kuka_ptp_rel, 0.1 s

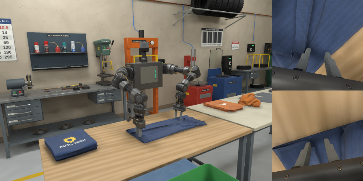R joints 88 38 -120 70 -66 14 37, 543 -412 30, -15 1 -99, -99 6 15, 34. L joints 90 10 -122 99 -56 2 -68, 451 88 31, -10 -5 -99, -90 -42 11, 36. Torso joints 766. Base. Camera 1669 -1125 621, -83 52 -19, 54 84 -3

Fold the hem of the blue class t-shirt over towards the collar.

R: PTP_REL {A1 0.01, A2 -1.24, A3 -0.81, A4 -1.84, A5 -1.98, A6 2.34, A7 -1.19}
L: PTP_REL {A1 -0.22, A2 0.26, A3 0.47, A4 0.02, A5 0.11, A6 1.61, A7 -0.14}
